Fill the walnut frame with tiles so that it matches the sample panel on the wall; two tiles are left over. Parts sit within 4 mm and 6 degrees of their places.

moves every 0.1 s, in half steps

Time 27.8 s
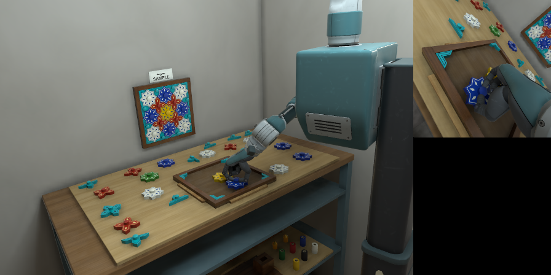C519 R518637509497600500409498542008t517531606i518563608m506544563r490542556l478542551e604566550

R500512496
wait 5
R500500500
hold
hold
hold
Rt501504499i501496498
R501498498t500501500i500499500
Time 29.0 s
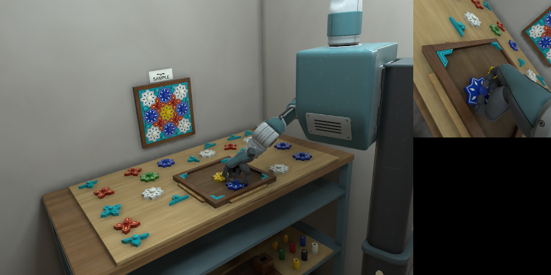C519 R517639509497600500409498542008t517531606i518563608m506544563r490542556l478542551e604567550

Rt500499500i500501500
R499496497t500498500i500502500
R500484496t500497500i500502500e500486506
R502468496t500497500i500503500
R511464505502502501500m500499502r500499502l500499501
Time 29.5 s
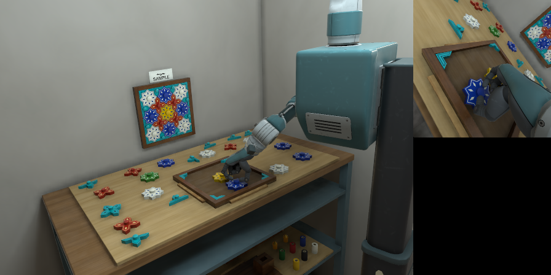C519 R518635509497600500409497542013t517527607i518566608m506544563r490542556l478542551e604565551

R523468512500506500500t500498500m500499506r500499504l500498503
R542476524500512500500i499502500l501498506
R557484535500516500500m500500506r500499506l500499504
R572490545501516498500m500500505l500500502e582472502
R579496550499516497500m500500504r500499505l500500502e590464499
